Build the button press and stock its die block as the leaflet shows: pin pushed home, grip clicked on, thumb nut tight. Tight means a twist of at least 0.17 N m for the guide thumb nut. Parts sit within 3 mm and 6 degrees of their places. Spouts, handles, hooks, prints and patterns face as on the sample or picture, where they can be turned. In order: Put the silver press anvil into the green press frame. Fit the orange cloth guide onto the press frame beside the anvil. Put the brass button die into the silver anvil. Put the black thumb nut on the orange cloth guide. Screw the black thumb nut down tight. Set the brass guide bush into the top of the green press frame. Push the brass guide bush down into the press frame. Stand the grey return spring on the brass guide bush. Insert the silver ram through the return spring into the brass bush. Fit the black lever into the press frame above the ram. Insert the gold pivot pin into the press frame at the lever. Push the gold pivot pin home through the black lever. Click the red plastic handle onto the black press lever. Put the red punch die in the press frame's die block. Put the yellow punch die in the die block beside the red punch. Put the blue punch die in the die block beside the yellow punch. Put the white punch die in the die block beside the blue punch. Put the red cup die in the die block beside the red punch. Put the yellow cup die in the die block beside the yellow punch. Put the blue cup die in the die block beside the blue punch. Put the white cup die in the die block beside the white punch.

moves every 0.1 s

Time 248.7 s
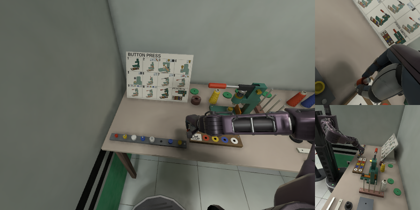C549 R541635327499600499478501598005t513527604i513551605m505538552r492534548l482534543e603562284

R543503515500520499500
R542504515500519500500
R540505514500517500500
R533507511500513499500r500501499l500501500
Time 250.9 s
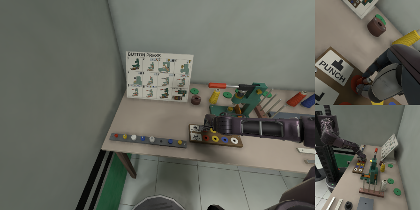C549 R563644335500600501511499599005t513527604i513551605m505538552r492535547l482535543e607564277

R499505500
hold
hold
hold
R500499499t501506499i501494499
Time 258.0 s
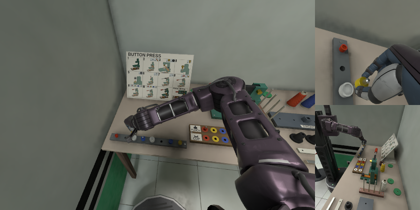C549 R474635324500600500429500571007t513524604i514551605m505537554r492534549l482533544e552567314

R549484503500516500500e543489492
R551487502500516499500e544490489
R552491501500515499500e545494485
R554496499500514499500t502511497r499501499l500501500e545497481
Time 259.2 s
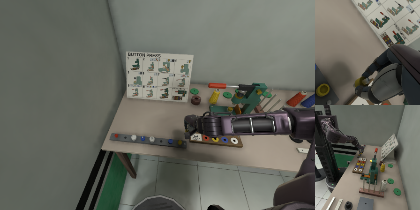C549 R539633325499600500478500598008t513524604i514551605m505538553r491535547l482535543e603562285

R553504506500513499500
R552503510500513499500
R551503513500514499500
R548505515500514500500
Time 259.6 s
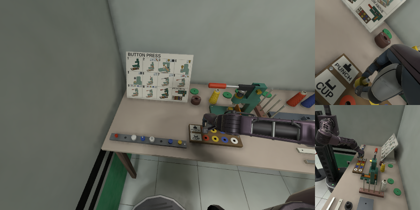C549 R561635330500600500497500600008t513524604i514551605m505538553r491535547l482535543e611561271

R543507514500513500500
R534509511500510500500
R524511508500507499500
R514511505500504499500
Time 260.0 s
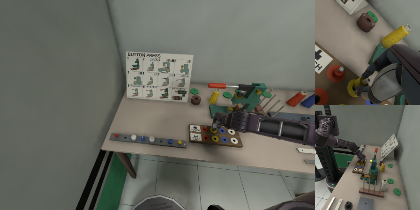C549 R574639334499600499510501600008t513524604i514551605m505538553r491535547l482535543e612561268

R504509502
R500506500
hold
hold
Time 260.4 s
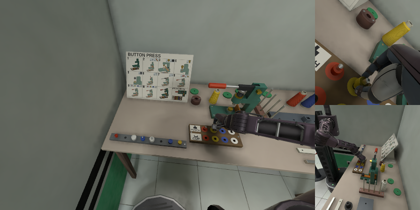C549 R574641334500600499510501599008t513524604i514551605m505538553r491535547l482535543e612562269

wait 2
R499500500501500500500
R500500499
R500499499501500499500
R500500499501500499500
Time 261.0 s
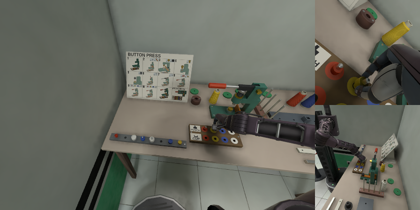C549 R575641334500600500510500599008t513524604i514551605m505538553r491535547l482535543e612562268

R499503500e499499503
R499505500e499499503
R499505500e498501504
R499506499e499500503
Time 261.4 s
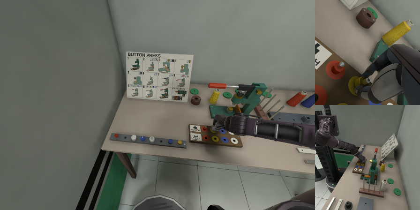C549 R575643334500600501510499599008t513525604i514551605m505538553r491535547l482535543e612562269

R499506500
R499505500
hold
hold
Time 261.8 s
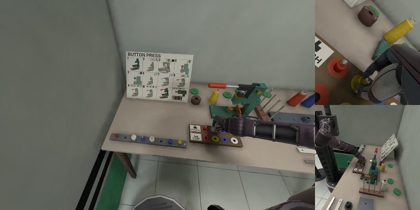C549 R575645334500600501510499599007t513525604i514551605m505538553r491535547l482535543e611562271

Rt502509498i501491497r500501500
R499499499t501504499i500496499
Rt500499500i500501500r500499500
R499498500t500497500i500503500r500499500
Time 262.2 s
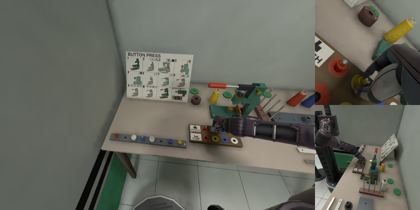C549 R575645334500600501510499599009t514523604i513552606m505538553r491535547l482535543e611562270

R500496500t499495500i500504500
R499493500t500490500i500511500m500499504r500500502l500500501
R497487499t499494500m500500505r500499503l501498503
R494482499501499500500m500500505r500501504l500498504
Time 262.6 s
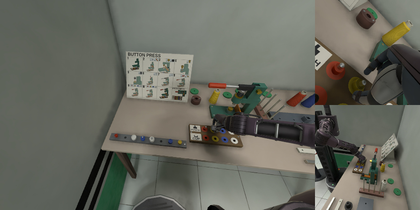C549 R574641334500600501510499599022t513516604i513562606m505537557r491534550l482534545e612561269

R485480499500497500500i499502500m500500505r500499505l500499502
R476480499500494500500m500499504l500500501
R463484499500491500500m500499504r500499503l501500501
R453488498500488500500
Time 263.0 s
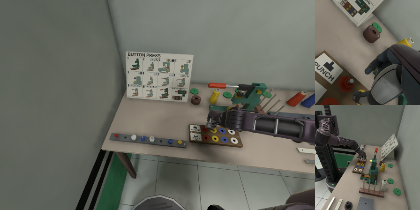C548 R563634334500600501501499600022t512515604i512563606m505536562r492534554l482533547e611560271

R446492497499486500500r500500502l500500501
R444493495499484500500l500500501e482499531
R445494493500482500500l500500501e481498530
R446493492500481500500l500500501
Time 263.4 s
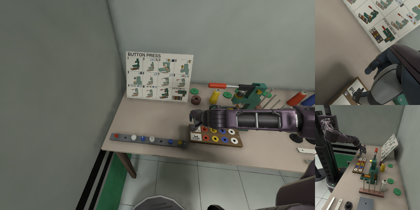C549 R541631331500600501478499597022t512515604i512563606m505536562r492534556l482533548e605560282

R447494492499480500500l500500501
R446493491499480501500l500500501
R446494491500480501500e473496529
R446494490500481500500l501500501
